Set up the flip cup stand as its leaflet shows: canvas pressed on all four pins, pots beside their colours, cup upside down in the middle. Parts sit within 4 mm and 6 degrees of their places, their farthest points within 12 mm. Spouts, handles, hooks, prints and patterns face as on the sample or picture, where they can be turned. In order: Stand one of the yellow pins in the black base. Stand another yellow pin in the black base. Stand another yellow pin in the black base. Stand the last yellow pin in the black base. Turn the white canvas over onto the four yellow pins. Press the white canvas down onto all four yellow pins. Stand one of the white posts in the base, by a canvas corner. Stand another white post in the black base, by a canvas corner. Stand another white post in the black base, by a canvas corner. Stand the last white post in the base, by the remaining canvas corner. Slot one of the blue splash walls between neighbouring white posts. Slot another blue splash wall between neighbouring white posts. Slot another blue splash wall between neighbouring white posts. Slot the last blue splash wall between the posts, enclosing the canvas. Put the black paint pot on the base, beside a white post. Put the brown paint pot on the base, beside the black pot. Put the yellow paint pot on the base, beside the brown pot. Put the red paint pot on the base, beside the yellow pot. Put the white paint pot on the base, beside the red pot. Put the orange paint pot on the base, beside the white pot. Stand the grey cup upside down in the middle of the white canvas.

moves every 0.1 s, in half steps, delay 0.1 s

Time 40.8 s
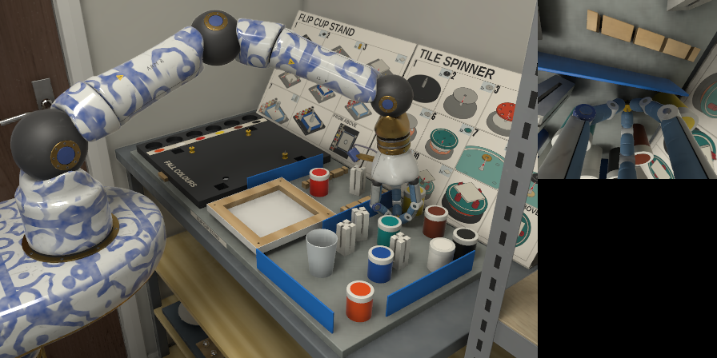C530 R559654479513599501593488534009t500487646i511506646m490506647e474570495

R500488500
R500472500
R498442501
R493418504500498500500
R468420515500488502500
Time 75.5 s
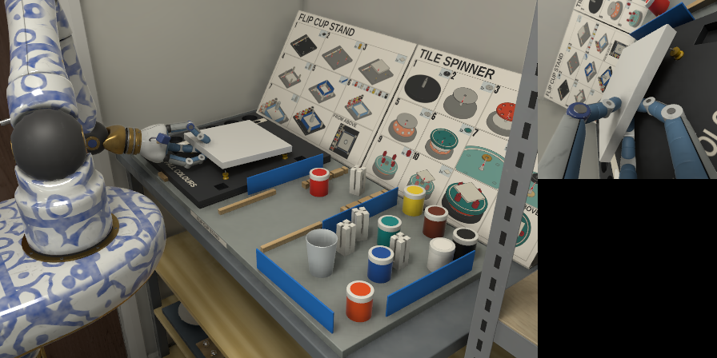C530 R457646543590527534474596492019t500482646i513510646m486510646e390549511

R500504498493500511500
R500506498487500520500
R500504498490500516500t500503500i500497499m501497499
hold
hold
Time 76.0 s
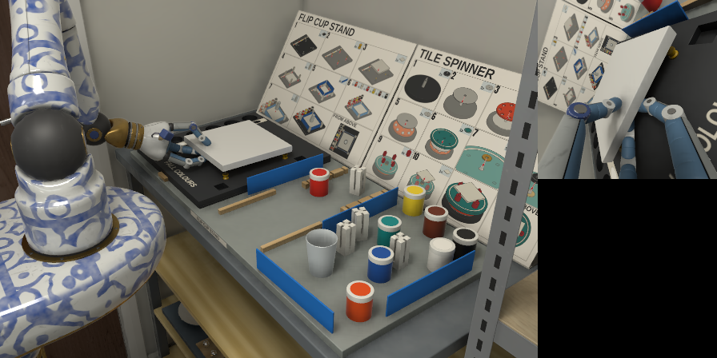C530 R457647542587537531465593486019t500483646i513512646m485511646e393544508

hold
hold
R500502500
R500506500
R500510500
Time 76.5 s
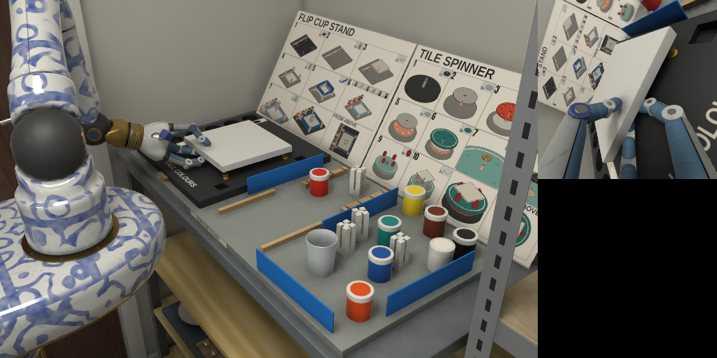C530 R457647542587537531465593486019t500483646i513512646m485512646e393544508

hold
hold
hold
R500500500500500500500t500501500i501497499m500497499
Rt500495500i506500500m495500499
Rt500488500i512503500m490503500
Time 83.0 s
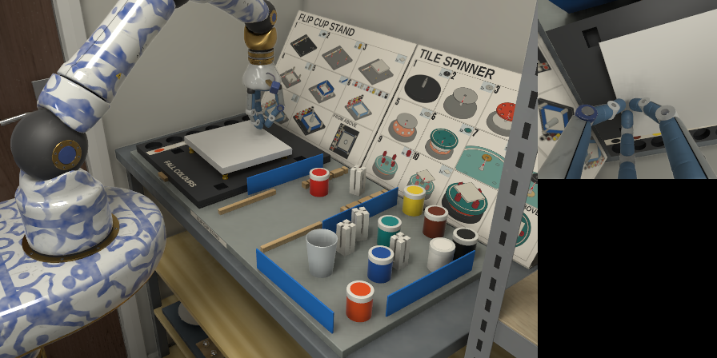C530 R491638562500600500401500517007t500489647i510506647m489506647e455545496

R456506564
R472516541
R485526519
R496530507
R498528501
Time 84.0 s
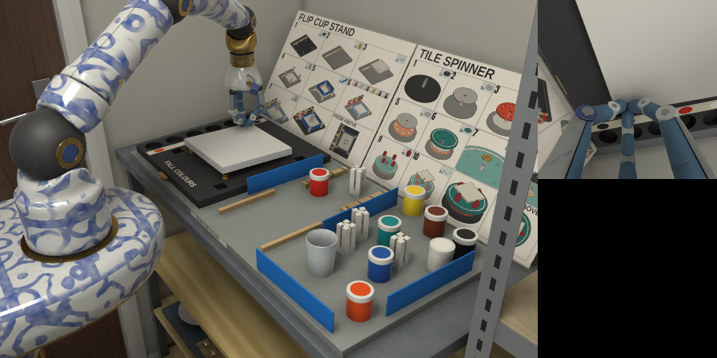C530 R481644576501600501402500517005t500490646i509505645m491506646e452554506

Rt500498501i502501502m499499501
hold
Ri503501502
hold
Rt500496502i505502503m497500502
R500512500t500495502i505503503
R500492500i506503503m496500502
R488474489t500495502
R465462473t500498501
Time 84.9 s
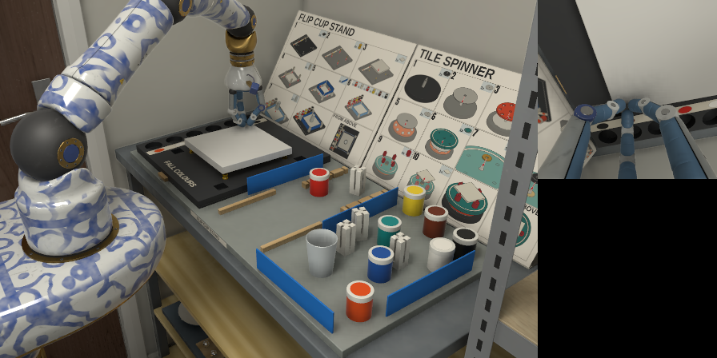C530 R481643577500600500402500517009t500486647i511506647m489506647e452554506

R442468458t500501499i499500499m500501499
R430486449t500502499m501501499
R423496445i498499499
R421498444e456446467
R426498448
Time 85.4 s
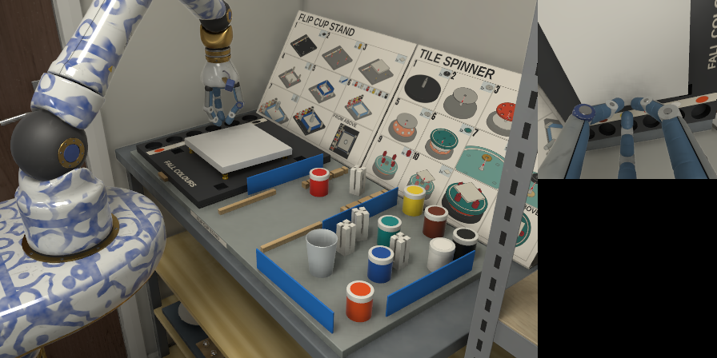C530 R465638566501600501401500517012t500486647i513507647m488507647e444538496

R433500452
R451512464
R472524479
R488528491
R497528497
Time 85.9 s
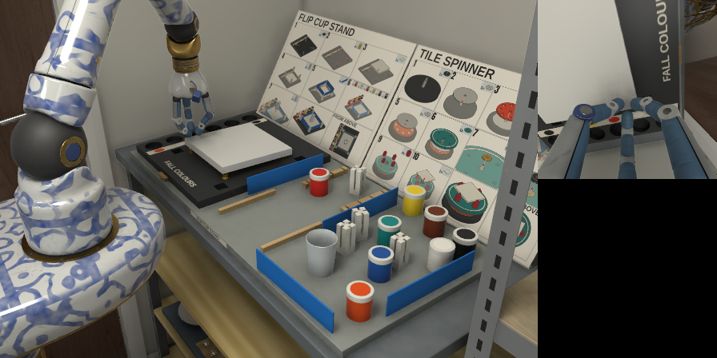C530 R450640555500600500401500517011t500486647i512507647m488507647e436530490

R500526500
R502528500
R502524500
R500524500
hold
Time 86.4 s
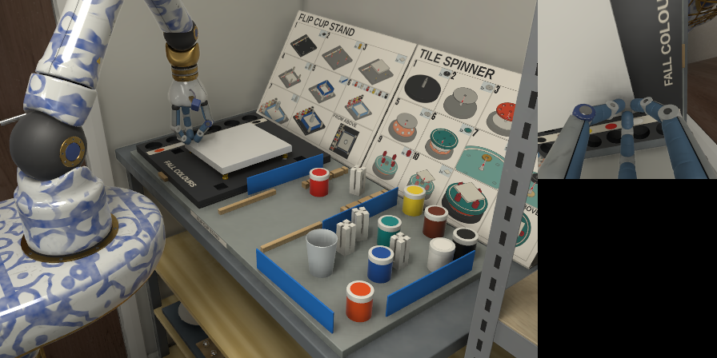C530 R449644554501600500401501517010t500488646i511507646m488507646e437531492

Rt500501500i497498499m504498499
Rt500504498i494496497m507496496
R500510500t500503499m506496497
R500490502t500499501i500499500m500499500
R509470488t500495502i505503502m495503502
R525458465t500495502i506503502m494504502
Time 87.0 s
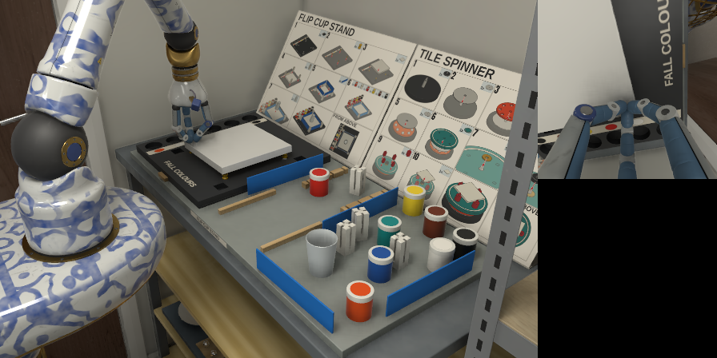C530 R449644554500600500401500517002t500490645i507504644m493504644e437531492

R540468444i505503502
R551486432
R555498424
R555500423
R552500428
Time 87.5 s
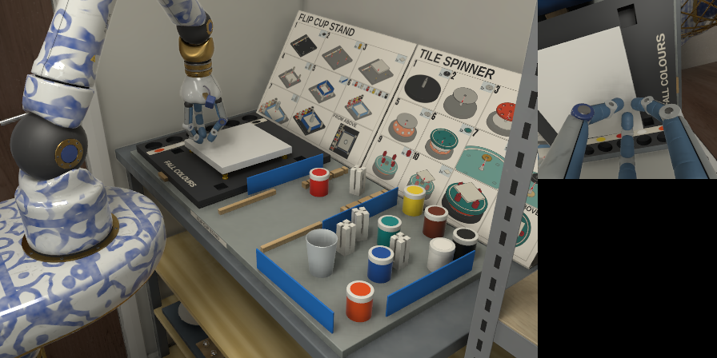C530 R461638539500600500401500517014t500485646i513507646m487508646e438524479

R546502435
R534510450
R521522472
R509530490
R502528499
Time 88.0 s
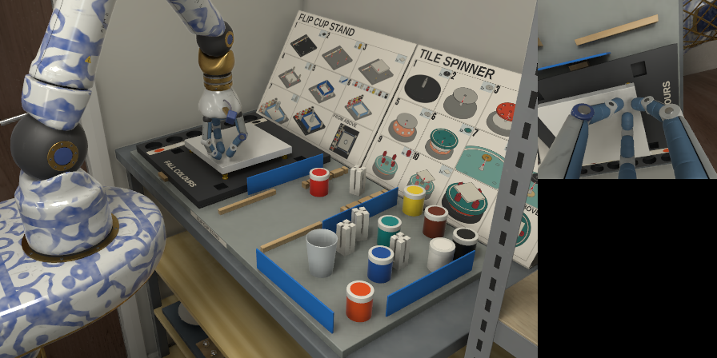C530 R471640524500600500401500517014t500485646i513507646m487508646e441522472

R500524500
R498528500
R498522500
R498522500t500499501m500500501
Rt500501500i498498499m502499499
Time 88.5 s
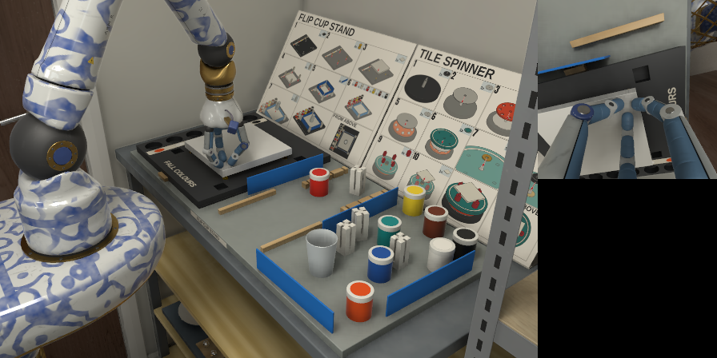C530 R472644524501600500401501517014t500486646i513508646m487508646e443524475

Rt500504498i493496497m506496497
Rt500508497i490494495m510494495
R496508501t500504499i494496497m506496497
R493488503t500494502i505503501m495503501
R511464498500502502500t500483504i515509504m485509504
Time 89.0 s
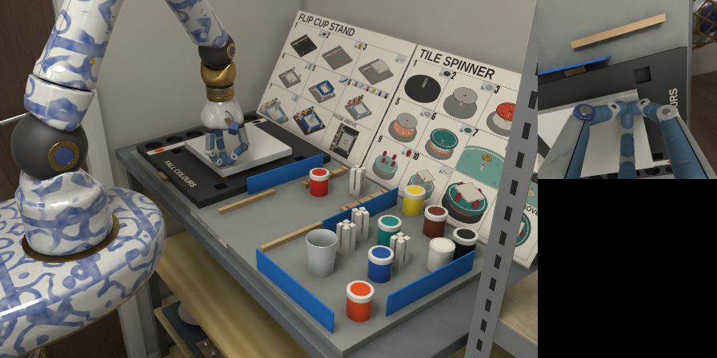C530 R472645524501600500401501517000t500491643i507504643m493504643e443524475

R536444494500506502500t500482503i517510504m483510504
R564450490500512502500
R585470487500514500500e519506496
R596484484500516500500
R601488482500516500500
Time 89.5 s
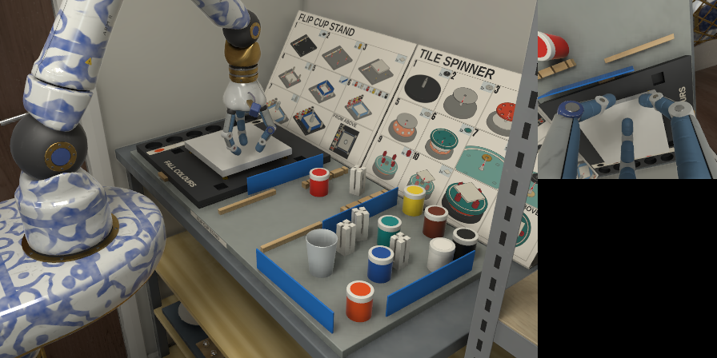C530 R487634521500600500403500526039t500472647i524514647m476514647e444523471

R601490482500516500500
R600492484500516498500
R600496484500516498500
R601498482500516498500
R601500482500516498500
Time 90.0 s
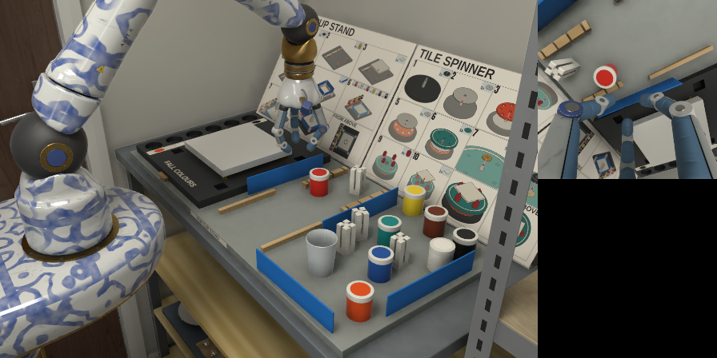C530 R515632516499600500409499540040t500472647i524514647m476514647e457530472

R599500482500516498500
R592508483500516498500
R581518486500514498500
R558528491500510498500
R530534495
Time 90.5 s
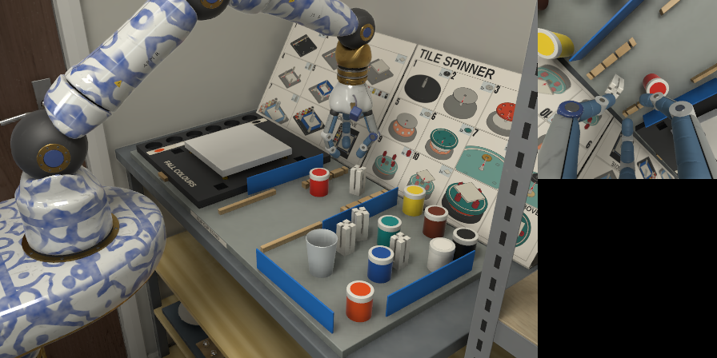C530 R540634512499600500415500553040t500472647i524514647m476514647e472544473

R511526498
R502512500
hold
hold
R500502498500502500500
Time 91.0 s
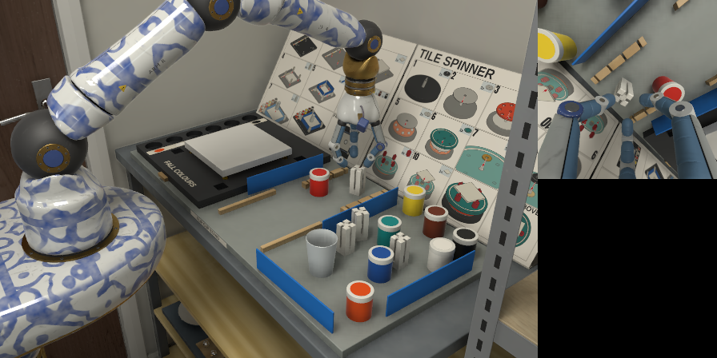C530 R542639512500600500416500554040t500472647i524514647m476514647e475549474

R504514493500506500500
R507526487500510500500
R505528489500508500500
R501522496500504500500
R500512500
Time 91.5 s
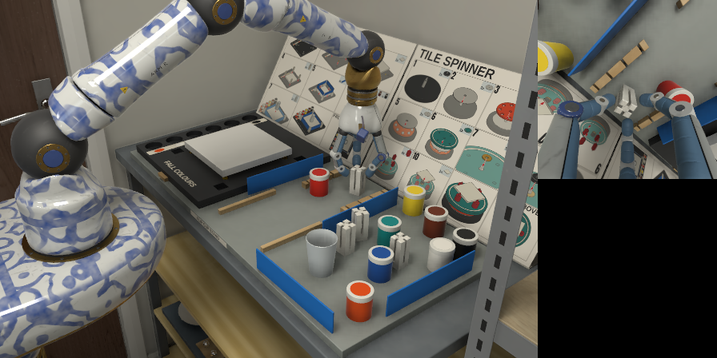C530 R543644510500600500419500558040t500472647i524514647m476514647e477551474

hold
hold
hold
Rt500505500i495497500m505497500
hold
Rt500505500
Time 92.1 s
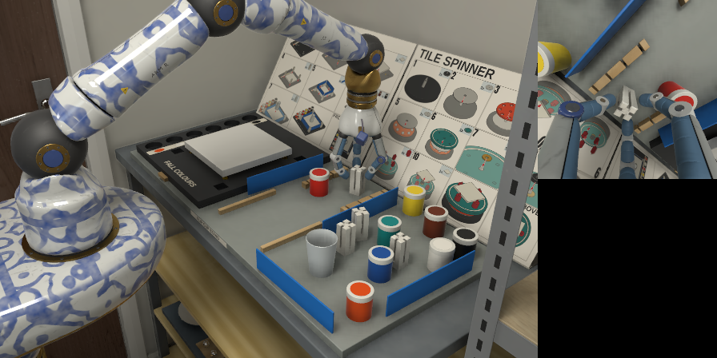C530 R543645510500600500419500559036t500474647i523513647m477513647e477551474

Rt500505500i495497500m505497500
Rt500505500i495497500m505497500
Rt500503500i495497500m505497500
Rt500503498i495497497m505497497
Rt500507497i491495495m509495495
Rt500511495i487493492m513493492
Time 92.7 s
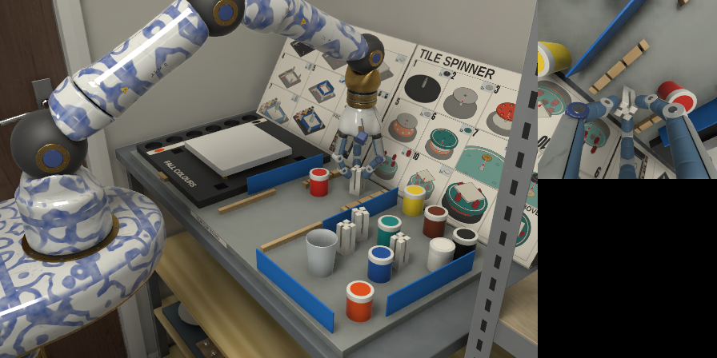C530 R543645510500600500419500559026t500478647i518510647m482510647e477551474

hold
Rt500509496m512493494
Ri488494494
Rm512494494
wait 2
R500488500t500514493i481490490m519490490
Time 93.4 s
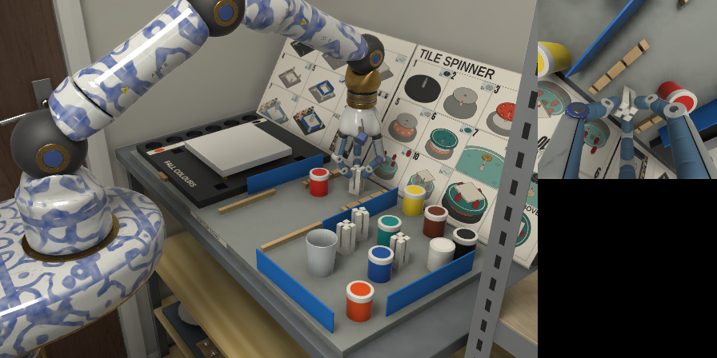C530 R543645510500600500419500559024t500480646i518510646m482510646e477551474

R500472500t500520489i475486484m525486484
R500442502i474486484m526486484
R494418509500502500500t500519490
R474422533500504500500m526486484
R455442559500506500500t500518491
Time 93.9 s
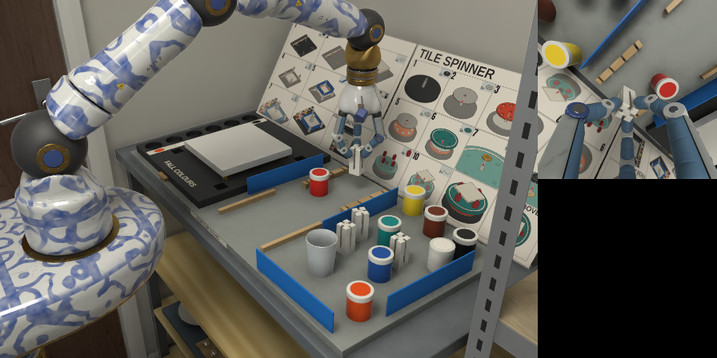C530 R542631511500600500420500560022t500482645i517509646m483510646e474547473

R441468577498508500500
R435486583498510501500
R434492587500510502500
R435496585500510500500
R433496585500510500500
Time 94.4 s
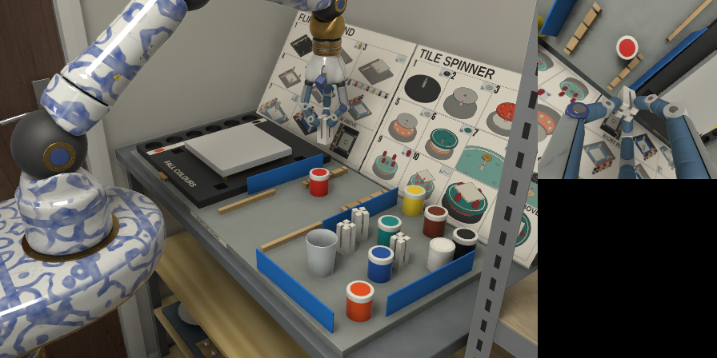C530 R525624533500600499425501566022t500482645i517509646m483509646e466543482

R431498584500510500500e466506548
R433498585500510500500
R432498587500510500500i474487484m526487484
R433500585500510500500
R433504585500510500500
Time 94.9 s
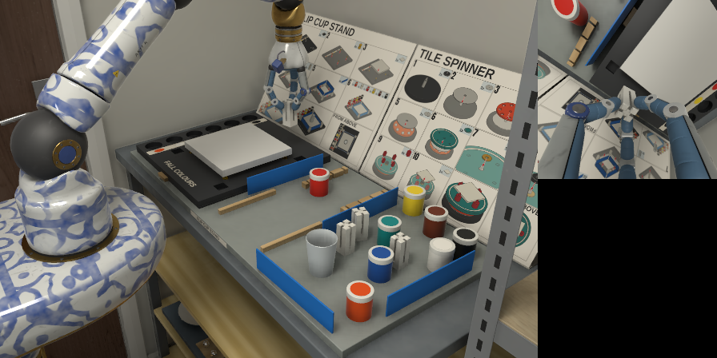C530 R506624557500600499432501573022t500482645i517510646m483510646e457545494

R433504585500510500500
R433506585500510500500
R433508585500510500500
R438516580500510500500
R452538563502508500500
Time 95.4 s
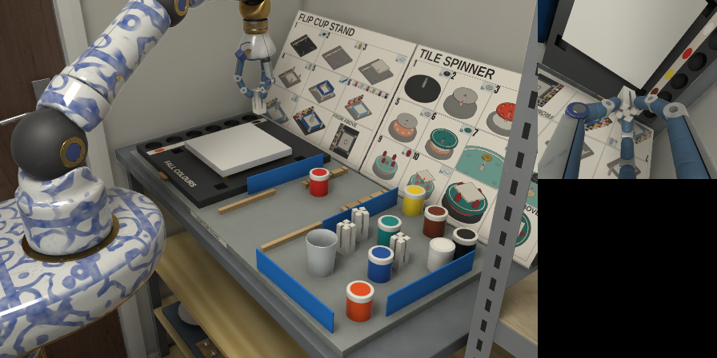C530 R488626580501600498440502580022t500482645i517510646m483510646e450556508

R472558543502504500500i473488483m526487483
R489558522
R498546508
R500524500
hold
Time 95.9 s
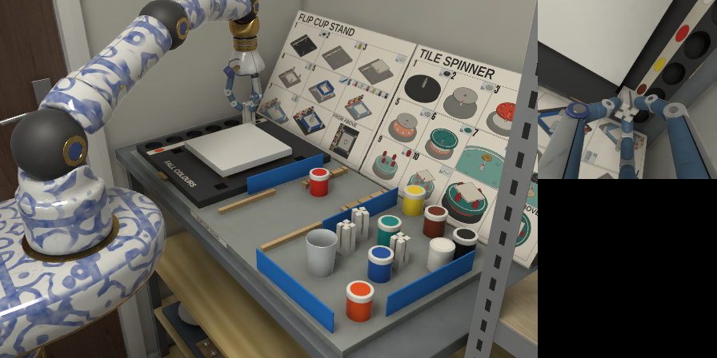C530 R482639588500600498442502581022t500482645i517510646m483510646e448569516

hold
hold
R500498500500502500500
R502500499m527488483
R505504495502502500500
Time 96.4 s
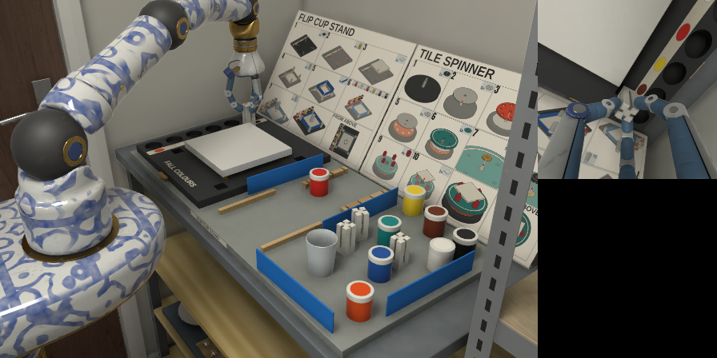C530 R482639588500600499443501582022t500482645i517510646m483510646e448569516

R506504493504502501500
R506504493506502501500
R505506495
R502508499502500500500
R500510498
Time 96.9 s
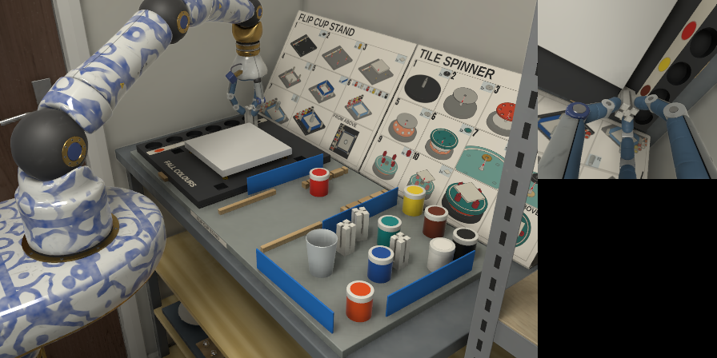C530 R484641587500600502444498583022t500482645i517510646m483510646e449565514

R500510498
R500510500
R500512500
R500512500
R500512500
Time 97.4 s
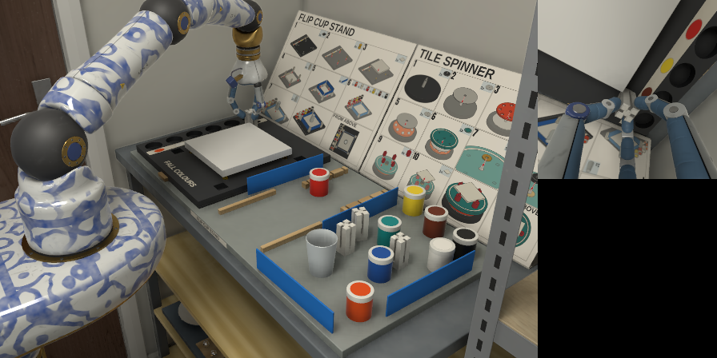C530 R484643587500600502443498582022t500482645i517510646m483510646e449566514

R500512500t500516492i472488483m528488483
R500514500
R500518500
R500522500
R500500502t500518491i475485484m525485484
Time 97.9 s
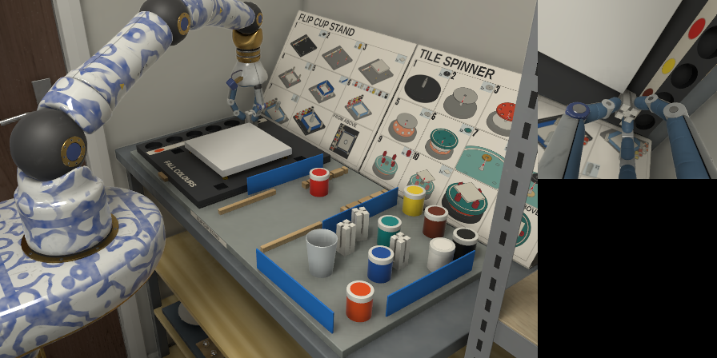C530 R484644587500600503444498582022t500482645i517510646m483510646e449566514

hold
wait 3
R500502500
Rt500511495i484492492m516491492
Rt500502499i497498499m503498499
R500500500t500499500i501500500m499500500
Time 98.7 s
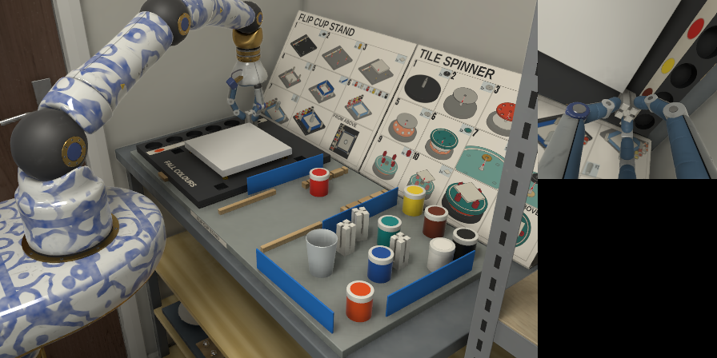C530 R484644587500600502443498582024t500481646i518510646m482510646e449566514

Rt500499500i501501500m499501500
Rt500498500i501501500m499501500
Rt500498500i501501500m498501500
Rt500497500i502501500m497502500
Ri502501500
hold
R500490498t500497500i503502500m498502500
R500468500t500496501
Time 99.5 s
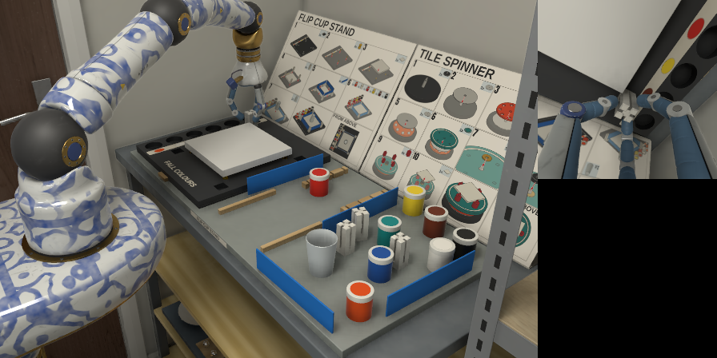C530 R484644587499600502443498582033t500476646i521512646m478512646e449566514

R502448492i502502500m498501500
R510438474500502500500
R524442452500504500500t500499500i501501500
R535466428500506500500t500499500
R541486411498508501500
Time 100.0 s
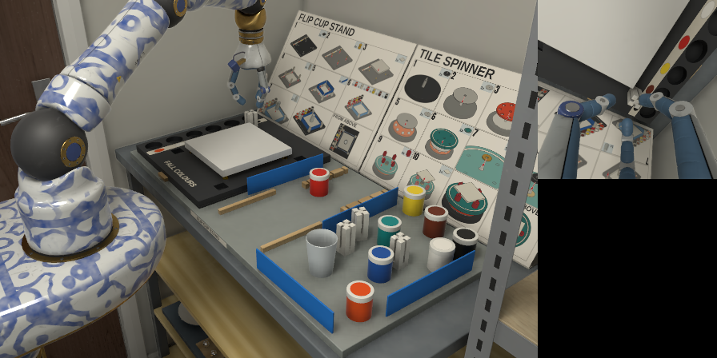C530 R487630580500600502445498584039t500473647i524514646m476514646e449556509

R543494405498508501500
R543496405498508500500
R543496405498508500500
R543496405498508500500
R545498406500506500500
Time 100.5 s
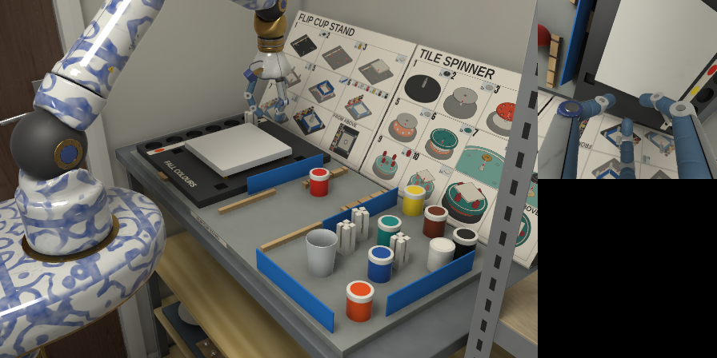C530 R499629554500600502452498588040t500472647i524514646m476514646e452541494

R542498407500506502500
R542498407498508501500
R544498408498508500500
R544500408498508500500
R543502405498508500500
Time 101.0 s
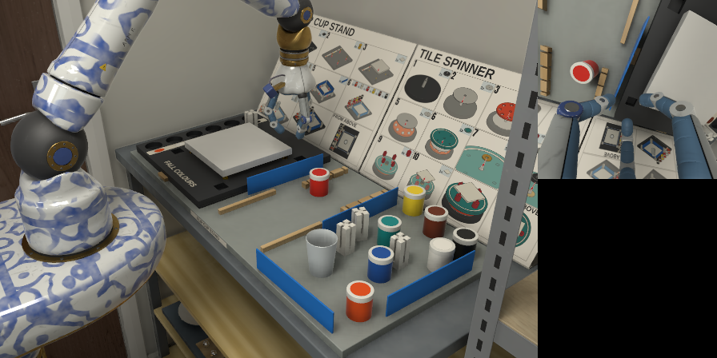C530 R512629528500600502458499591040t500472647i524514646m476514646e455533480

R543502405498508500500
R542502407498508500500
R542504407498508500500e513496472
R544506408500508500500e515500473
R544504408500508500500
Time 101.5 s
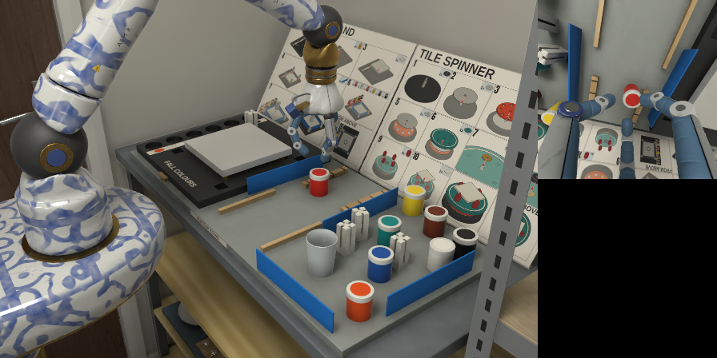C530 R523630502500600501465499594040t500472647i524514646m476514646e458530470

R545504406498506500500
R542504407498506500500
R541508411498508500500
R537516420498508500500
R530524435
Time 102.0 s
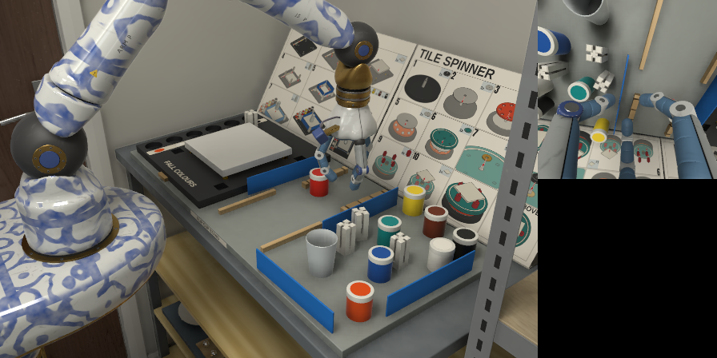C530 R535632477500600500471500596040t500472647i524514646m476514646e464532461

R517532463500502500500
R508528485
R501516496
hold
hold
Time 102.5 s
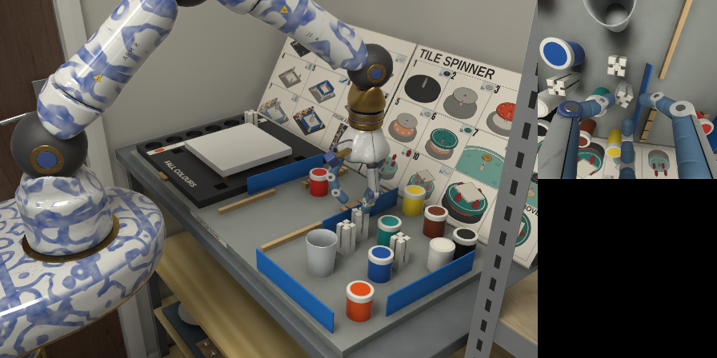C530 R539638469499600500473500596040t500472647i524514646m476514646e469536458

hold
R501516494
R500532490
R499532494
R500522498
R500510500
